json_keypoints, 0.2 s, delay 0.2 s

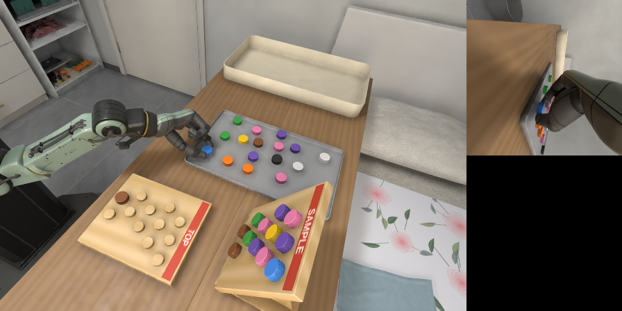R 529 324 29, 79 3 -61, -1 100 3, 12, tips 19 35 148, 21 79 150, 8 53 85, -13 49 75. Base. Camera 768 -104 574, -21 61 -76, 92 39 5
{"arm": {"points": [433.4, 320.8, 101.3, 528.9, 308.5, 28.0, 528.5, 340.5, 29.0], "thumb": [19.5, 34.6, 148.2], "index": [20.8, 78.6, 149.8], "middle": [8.0, 52.7, 84.7], "ring": [-13.3, 48.7, 75.3]}, "base": [0.0, 0.0, 0.000]}

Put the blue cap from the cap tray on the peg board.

{"arm": {"points": [444.3, 263.0, 136.3, 538.6, 246.8, 63.1, 540.4, 266.7, 63.8], "thumb": [20.0, 40.5, 147.2], "index": [21.3, 72.5, 148.8], "middle": [8.1, 52.8, 78.0], "ring": [-13.3, 49.7, 70.4]}}
